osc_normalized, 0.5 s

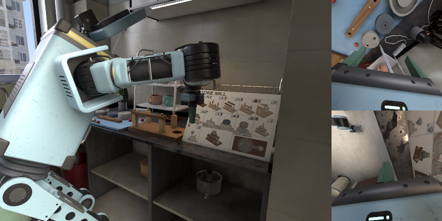R 463 -307 152, 0 0 -100, 99 14 0, 0. L 461 528 281, 39 14 -91, 57 74 36, 110. Base. Camera -161 -888 363, 62 76 -19, 78 -63 1

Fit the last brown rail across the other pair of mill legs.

[0.000, 0.000, 0.000, 0.000, 0.000, 0.000, 1.00, 0.000, 0.000, 0.000, 0.000, 0.000, 0.000, -1.00, -0.001, -0.099, -0.011]
